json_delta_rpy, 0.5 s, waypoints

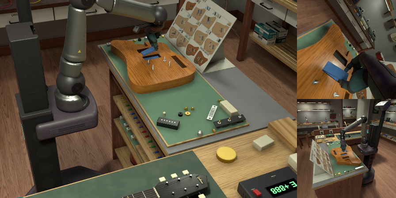R 499 159 976, 25 -1 -97, -1 100 -1, 14, tips 15 26 125, 15 65 125, 7 44 67, -10 41 60, -22 41 54. Base. Camera -184 -1321 1831, 33 74 -58, 92 -39 2

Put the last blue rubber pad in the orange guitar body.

{"arm": {"position": {"x": 16.4, "y": 88.8, "z": -23.8}, "rotation": {"roll": 0.2, "pitch": -0.6, "yaw": 0.2}, "grip": 0.00, "thumb": {"thumb_x": 0.2, "thumb_y": 5.3, "thumb_z": -1.0}, "index": {"index_x": 0.6, "index_y": -5.3, "index_z": -1.1}, "middle": {"middle_x": -0.1, "middle_y": -0.4, "middle_z": 0.4}, "ring": {"ring_x": 0.8, "ring_y": -0.8, "ring_z": 0.7}, "little": {"little_x": 0.7, "little_y": -0.8, "little_z": 0.6}}, "base": {"forward": -0.4, "left": -0.3, "turn_left": 0.0}}
